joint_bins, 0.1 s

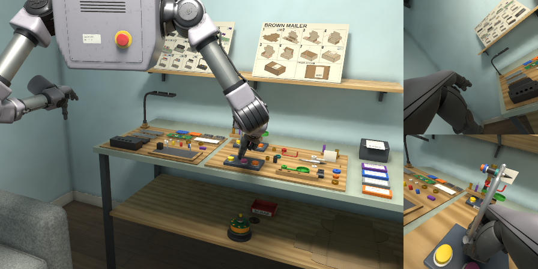R joints -20 35 97 40 -33 19, 390 -425 832, 10 31 -95, 97 -22 3, 16, tips 14 31 124, 22 61 125, 5 61 125, -12 43 56, -28 40 51. L joints -44 21 136 -17 -27 34, 339 309 1030, 50 0 -86, -86 0 -50, 96, tips 15 12 123, 26 -105 124, 5 -106 125, -16 -106 122, -40 -102 103. Torso joints 651. Base. Camera -1063 -324 1377, 95 5 -30, 6 -100 2

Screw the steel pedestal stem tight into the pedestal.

128 128 128 128 128 128 2 126 120 132 128 132 130 128 131 130 128 128 128 128 128 128 128 128 128 128 128 128 255 128 128 128 128 128 128 128 128 128 128 128 128 128 128 128 128 128 128 128
